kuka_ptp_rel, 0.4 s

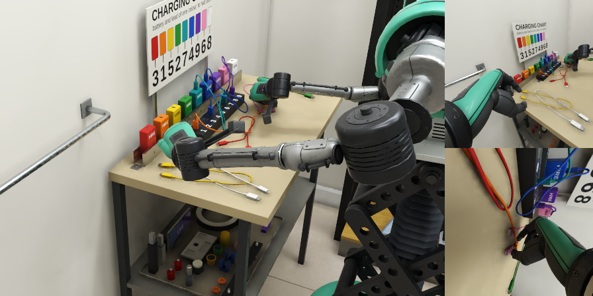R joints 13 16 -23 91 -38 -80 14, 492 -328 13, -12 -77 -63, 99 -13 -3, 12, tips 15 28 124, 15 65 125, 6 44 74, -10 40 66, -21 40 59. L joints 32 84 -52 97 164 -40 -70, 455 297 163, 6 -62 -78, -78 45 -42, 14, tips 15 -26 124, 15 -67 126, 6 -44 74, -10 -40 66, -21 -39 60. Torso joints 310. Base. Camera 17 1188 744, 33 -80 -50, -91 -40 4

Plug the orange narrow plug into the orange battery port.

R: PTP_REL {A1 0.07, A2 -0.06, A3 -0.05, A4 -0.24, A5 -0.05, A6 0.10, A7 0.11}
R: GRIP(5.1)
R: SET_thumb({thumb_x -0.1, thumb_y 5.1, thumb_z 0.0})
R: SET_index({index_x 0.3, index_y -4.4, index_z 0.0})
L: GRIP(14.3)
